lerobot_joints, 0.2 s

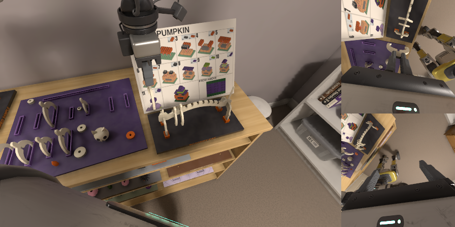R joints 168 40 -127 87 -37 115 -141, 316 -250 553, 0 0 -100, 0 -100 0, 110. L joints 107 46 -95 116 -77 91 14, 380 161 257, 0 0 -100, -83 -56 0, 13. Torso joints 482. Base. Head 17 53. Camera 111 21 506, 58 17 -80, 29 -96 0
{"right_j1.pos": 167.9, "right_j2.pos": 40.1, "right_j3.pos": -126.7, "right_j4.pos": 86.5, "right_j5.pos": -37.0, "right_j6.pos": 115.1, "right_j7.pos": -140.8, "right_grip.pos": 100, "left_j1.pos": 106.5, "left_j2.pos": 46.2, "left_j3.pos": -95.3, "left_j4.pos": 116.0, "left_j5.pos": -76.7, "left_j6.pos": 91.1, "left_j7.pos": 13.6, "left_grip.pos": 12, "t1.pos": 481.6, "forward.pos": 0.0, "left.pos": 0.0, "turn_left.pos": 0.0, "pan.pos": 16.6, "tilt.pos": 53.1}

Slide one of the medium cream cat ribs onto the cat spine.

{"right_j1.pos": 167.9, "right_j2.pos": 40.2, "right_j3.pos": -126.8, "right_j4.pos": 86.7, "right_j5.pos": -37.0, "right_j6.pos": 115.0, "right_j7.pos": -140.7, "right_grip.pos": 100, "left_j1.pos": 105.9, "left_j2.pos": 36.3, "left_j3.pos": -95.8, "left_j4.pos": 108.2, "left_j5.pos": -76.4, "left_j6.pos": 89.2, "left_j7.pos": 14.8, "left_grip.pos": 0, "t1.pos": 482.3, "forward.pos": 0.0, "left.pos": 0.0, "turn_left.pos": 0.0, "pan.pos": 16.6, "tilt.pos": 53.0}
